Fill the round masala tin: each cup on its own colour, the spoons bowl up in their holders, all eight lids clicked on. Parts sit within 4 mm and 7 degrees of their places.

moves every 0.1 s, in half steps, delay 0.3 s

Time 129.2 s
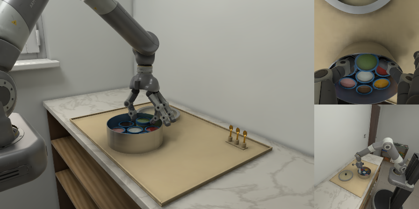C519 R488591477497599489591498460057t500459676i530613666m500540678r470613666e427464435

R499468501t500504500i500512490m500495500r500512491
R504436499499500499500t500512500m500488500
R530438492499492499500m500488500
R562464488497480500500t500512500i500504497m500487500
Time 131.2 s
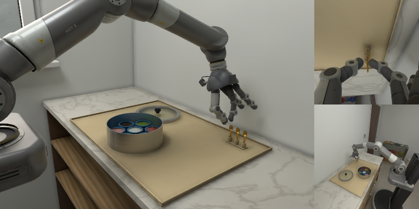C519 R569583462523595481580492559012t500481675i530623659m500516677r470621660e469489431

R500516500
R499532501
R500534503
R500524503t500503500m500496500
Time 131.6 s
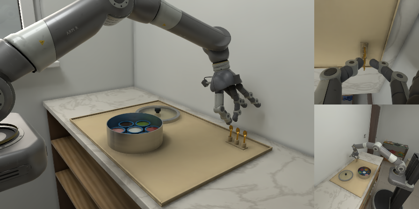C519 R570583462525595482579491560013t500481676i530624657m500517678r470625657e469489431

R500512500t500504500m500495500
R500506500t500504500m500495500
Rt500504500m500495500
Rt500504500m500495500
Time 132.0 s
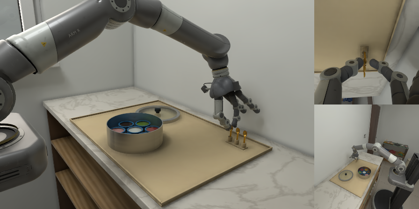C519 R570590462525595481580491560010t500482676i530624657m500515678r470625657e470491432

Rt500504500m500495500
Rt500501499i500499501m500497498r500498501
R499496499i500497503r500496503
R499474499i500496503r500494505
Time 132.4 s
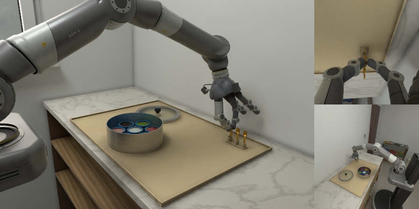C519 R570590462525595482580491560002t500486676i530624657m500511679r470625657e470491432

R494444500501502499500i500497503
R471422494501506499500r500495504
R443416487500510500500
R415434480499516501500
